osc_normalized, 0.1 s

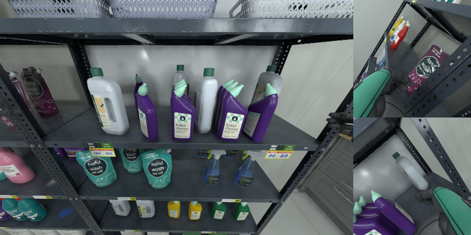R 338 -388 151, 55 79 -25, 82 -57 0, 96, tips 16 -18 120, 21 110 122, 4 111 123, -12 112 119, -28 109 99. L 404 538 149, 96 5 -27, 6 -100 0, 83, tips 15 2 125, 21 -96 126, 4 -96 125, -13 -96 122, -27 -95 107. Base. Camera 96 6 298, 89 1 -46, 1 -100 0

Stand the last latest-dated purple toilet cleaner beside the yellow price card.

[0.000, 0.000, 0.000, 0.000, 0.000, 0.000, -1.00, 0.000, 0.000, 0.000, 0.000, 0.000, 0.000, 0.000, 0.000, 0.000, 0.000, 0.000, 0.000, 0.000, 0.000, 0.000, 0.000, 0.000, 0.000, 0.000, 0.000, 0.000, -0.73, 0.000, 0.000, 0.000, 0.000, 0.000, 0.000, 0.000, 0.000, 0.000, 0.000, 0.000, 0.000, 0.000, 0.000, 0.000, 0.000, 0.000, 0.000]
